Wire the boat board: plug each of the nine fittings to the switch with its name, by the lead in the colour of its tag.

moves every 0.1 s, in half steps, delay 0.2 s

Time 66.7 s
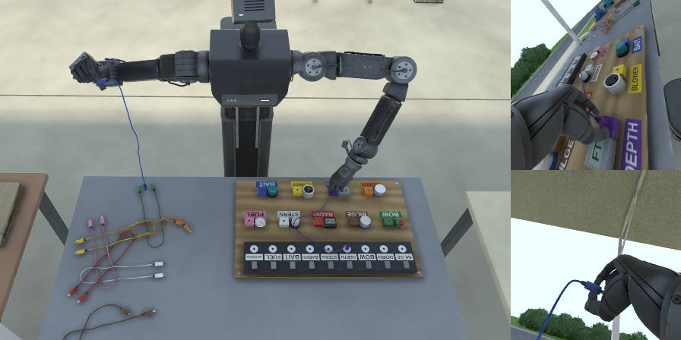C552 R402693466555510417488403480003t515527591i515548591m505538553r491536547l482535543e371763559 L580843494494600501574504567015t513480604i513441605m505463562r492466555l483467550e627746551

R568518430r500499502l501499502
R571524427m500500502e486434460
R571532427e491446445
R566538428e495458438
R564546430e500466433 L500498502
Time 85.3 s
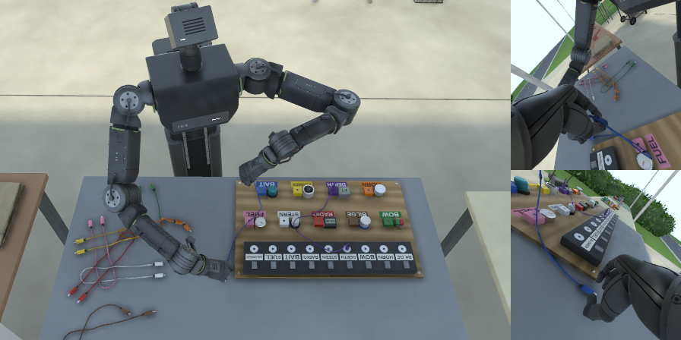C552 R475846408501599516600499497013t514521591i514557592m505537562r492534555l482533550e396795449 L497790462497600501597502523001t512470604i514450606m506462552r491465547l482465543e575756514

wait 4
R498498502
hold
hold
R506508499
R513518497
R519530496
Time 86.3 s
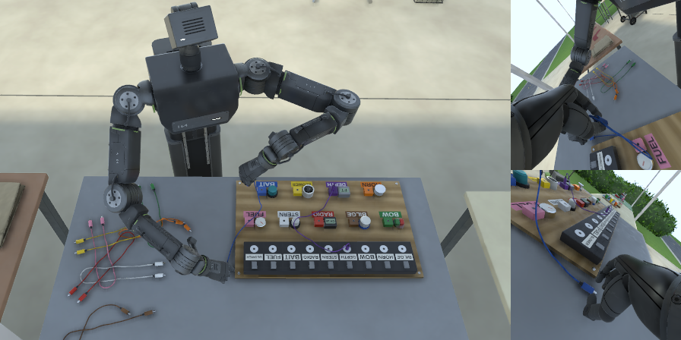C552 R475847407500599514600500498013t514521591i514557592m505537562r492534555l482533550e397795448 L497790462497600501597502523001t512470604i514450606m506462552r491465547l482465543e575756514

R517536495
R515538499
R508534500
R504528501
R500522502
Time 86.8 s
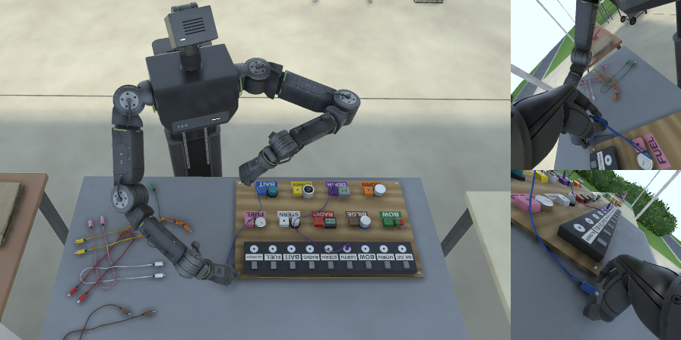C552 R478853406500599515600500498013t514521591i514557592m505537562r492534555l482533550e403796449 L497790462497600501597502523001t512470604i514450606m506462552r491465547l482465543e575756514

R500516502
hold
R498516502
hold
Ri499502502
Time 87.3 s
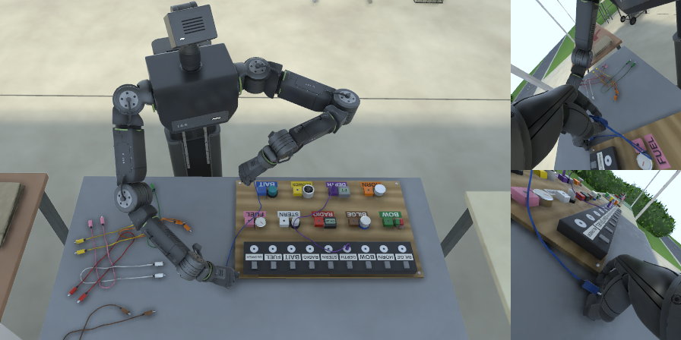C552 R479855406502599514600499497012t514521591i514556590m505537562r492534555l482533550e405796449 L497789462498600501597502523001t512470604i514450606m506462552r491465547l482465543e575756514

hold
hold
Ri499504502
hold
hold
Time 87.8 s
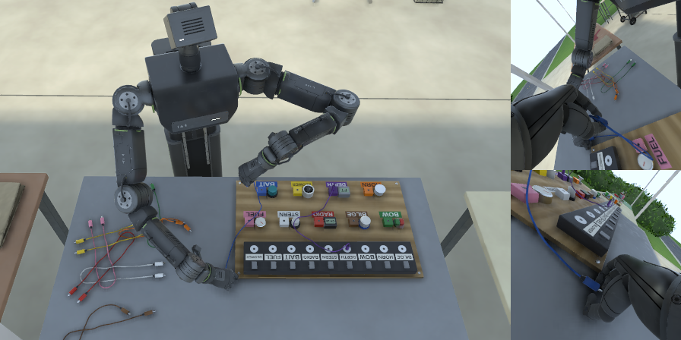C552 R478857405501599514600499497012t514522590i514555591m505537562r492534555l482533550e405796450 L497790461498600501597502522001t512470604i514450606m506462552r491465547l482465543e574756514

R499500504500500500500i499504501
R498496502i499505501
R501494504t500499500
R505496507
R505500507
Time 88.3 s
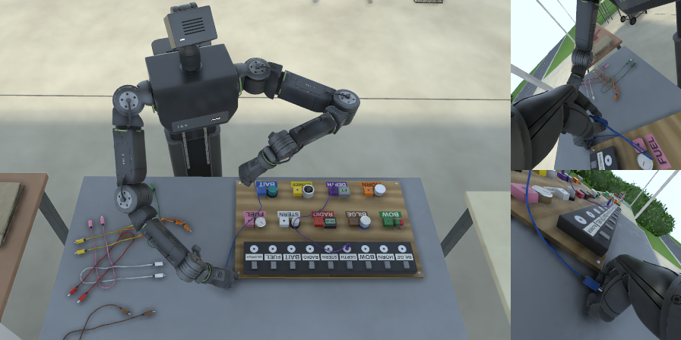C552 R478857405501599514600499497012t514522591i514557592m505537562r492534555l482533550e405796450 L497790462497600501597502523001t512470604i514450606m506462552r491465547l482465543e575756514

R503502507
R503504507
hold
hold
hold
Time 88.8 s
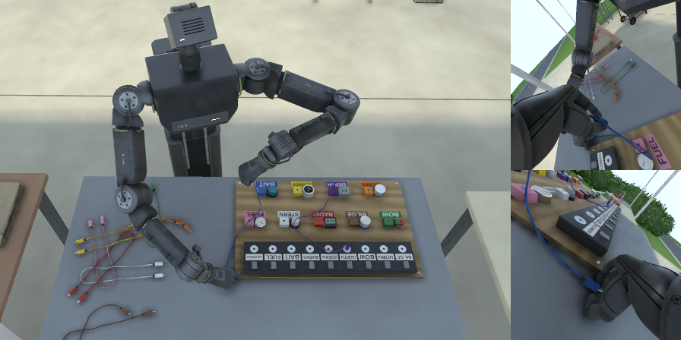C552 R478857405502599514600499496013t514521590i514557592m505537562r492534555l482533550e405796450 L497790462498600501597502523001t512470604i514450606m506462552r491465547l482465543e575756514

Rt500503500i500499500
Rt501505500i501495500
hold
Ri500495500
Ri501495500
Rt500501500i501495500
Rt500502500i501495500
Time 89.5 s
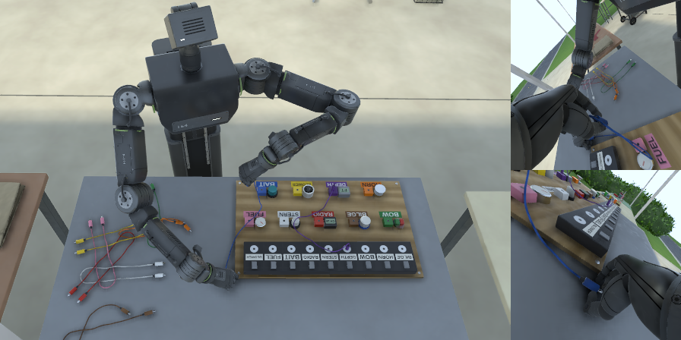C552 R479857405502599514600499496007t515525590i515553592m505537562r492534555l482533550e405796450 L497790462497600501597502523001t512470604i514450606m506462552r491465547l482465543e575756514

Rt500499500i500499500
Rt500502499i500498499m500500499r500500499l500500499
Rt501504498i501496497m500500497r500500497l500500498
R497500504t501506498l501500498 L500500500
R497488505t501506498i501494497m500500497l501500498 L510500492
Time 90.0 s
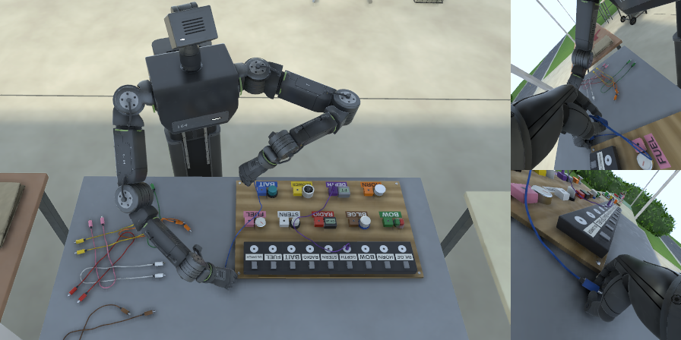C552 R479857406501599514600499497004t515526590i515548591m505537562r492534555l482533550e405796450 L497790462497600501597502523001t512470604i514450606m506462552r491465547l482465543e575756514

R497474505t501507498m500500497r500500498l501501498 L527502479502500502500
R496444509t500505498i500495498r500500498l500500498e470486488 L554512456503498505500
R495416515502500500500t500503499i500497499m500500497r500500498l500500498 L579526435505496507500
R490386527513506497500r500500498l500500498 L597544418505494507500
R485366540528514492500r500501498 L607558410503494507500
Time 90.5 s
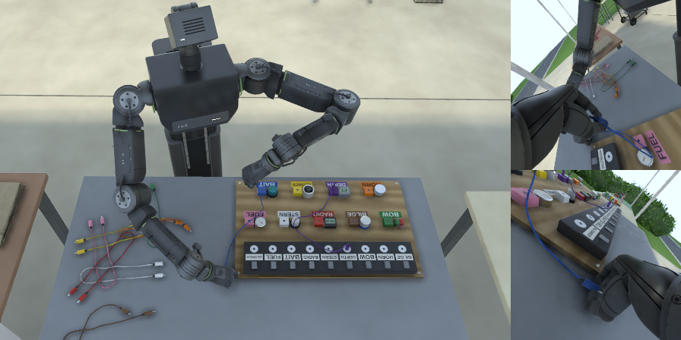C552 R479854406501599514600499497002t515527590i515548591m506537557r492534552l483534547e403796449 L501790459496600502597503523001t512470604i514450606m506462552r491465547l482465543e575756515

R481360553548524488500t501504499i501496498m500501498 L607572410502494502500
R479364563563534485500t501505498i501495497l500501499e432476494 L604584414498494500500e482526468
R477380569571542484500t501506498i501494497r499501499l500501499e430482502 L594600422497494495500
R477396571574548487500t500507497m500500499r499501498 L584612430494494491500
R477414571576552489500l500501499 L569622445
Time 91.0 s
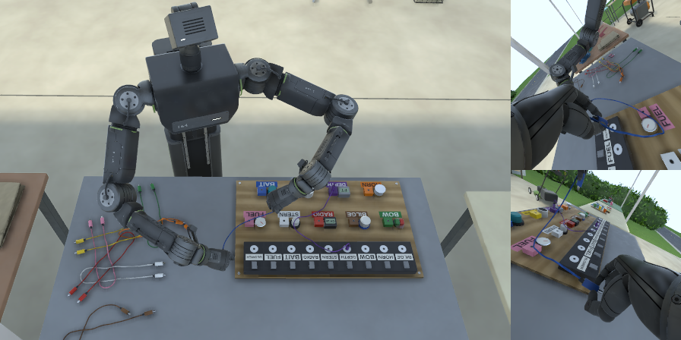C552 R477830414509594532599496485003t515527590i515548591m506537554r492534549l482534545e391792447 L521802442492600505596507526001t512470604i514450606m506462552r491465547l482465543e573761513

R479424569577554492500i501493497r500501499 L552622458494496491500
R482436568577556494500r500501499 L534606474494496491500
R484442568576556498500 L517584487
R486448569576554500500 L507556495
R488452569575552502500 L502534498
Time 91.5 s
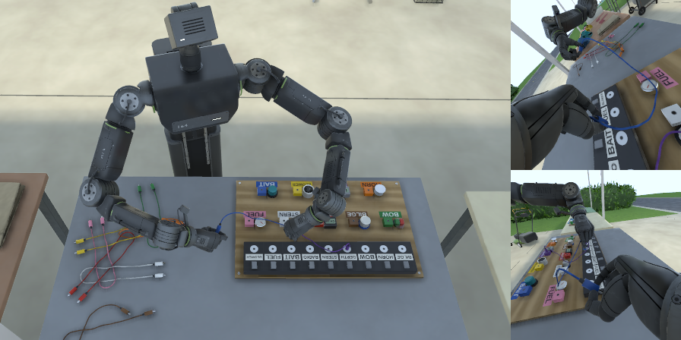C552 R473812428532568566587506452003t514527590i515548592m506537553r491536547l482535543e377792452 L534824431496600502596504529001t512470604i514450606m506462552r491465547l482465543e568769507

R490456569571548503500 L500516500
R493458570565542503500
R500462567547528502500
R508466561
R509474543
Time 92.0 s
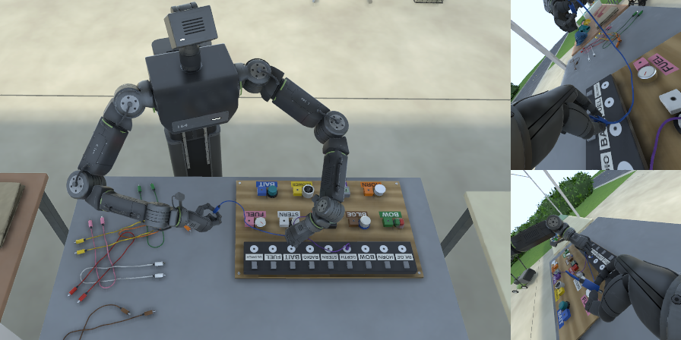C552 R472802441555537575568533434003t514527590i515548592m506537553r491536547l482535543e365793459 L536832430498600500595502530001t512470604i514450606m506462552r491465547l482465543e566772506

R509484526504502501500t501504499i501495498
R505492513t501503500i501497499r500500501
Ri501497498m500500501l500499501
Rm500500502r500499502
R499498504l501499502
